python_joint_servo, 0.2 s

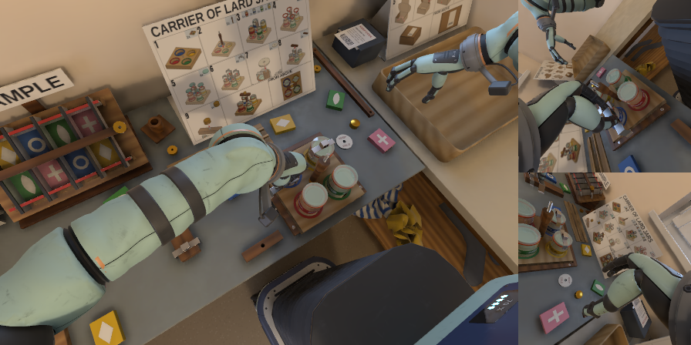R joints 18 56 6 123 102 -103 31, 423 -304 211, 0 0 -100, 82 57 0, 68, tips 13 -1 104, 18 79 106, 3 80 105. L joints 82 56 -81 117 105 -49 -1, 387 38 170, 1 0 -100, -3 100 0, 6, tips 13 -26 104, 13 -52 105, 5 -37 55. Torso joints 281. Base. Camera 255 210 656, 33 -25 -91, -51 -86 6
right.servo_j([0.315, 0.977, 0.098, 2.141, 1.783, -1.801, 0.549])
right.gripper.move(0.068)
right.move_thumb(0.013, -0.001, 0.104)
right.move_index(0.018, 0.079, 0.106)
right.move_middle(0.003, 0.080, 0.105)
left.servo_j([1.424, 0.974, -1.417, 2.041, 1.838, -0.855, -0.022])
left.gripper.move(0.006)
left.move_thumb(0.013, -0.026, 0.104)
left.move_index(0.013, -0.052, 0.105)
left.move_middle(0.005, -0.037, 0.055)
torso.move(0.281)
base.move(0.000, 0.000, 0.000)

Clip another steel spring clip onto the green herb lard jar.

right.servo_j([0.314, 0.977, 0.099, 2.142, 1.784, -1.801, 0.549])
right.move_middle(0.004, 0.080, 0.105)
left.servo_j([1.509, 0.843, -1.425, 2.024, 1.770, -0.867, 0.161])
left.gripper.move(0.000)
left.move_thumb(0.013, -0.028, 0.103)
left.move_index(0.014, -0.049, 0.104)
left.move_middle(0.005, -0.037, 0.056)
